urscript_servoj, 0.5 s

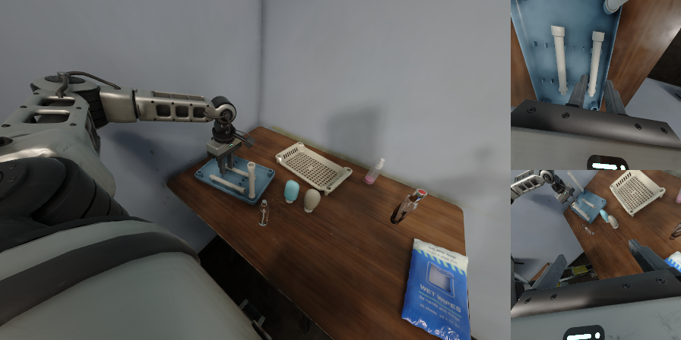R joints 54 46 -20 117 -74 90 5, 391 -125 353, 10 78 -62, 86 -38 -34, 110. L joints 92 77 -107 102 -93 80 119, 385 409 100, -6 3 -100, -100 -6 6, 30. Torso joints 378. Base. Head 39 43. Camera 104 52 506, 57 46 -69, 63 -78 0
servoj([0.9492, 0.8025, -0.3567, 2.0369, -1.2908, 1.5676, 0.0946]) # right
rq_move(0) # right
servoj([1.6107, 1.3359, -1.8633, 1.7851, -1.6173, 1.3900, 2.0802]) # left
rq_move(186) # left
set_torso([0.378])
set_base([0.000, 0.000, 0.0000])
set_head([0.6797, 0.7549])

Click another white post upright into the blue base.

servoj([0.9499, 0.8026, -0.3566, 2.0370, -1.2903, 1.5681, 0.0954]) # right
servoj([1.5878, 1.2647, -1.9424, 1.8524, -1.9231, 1.4862, 2.3831]) # left
set_base([0.000, 0.000, -0.0003])
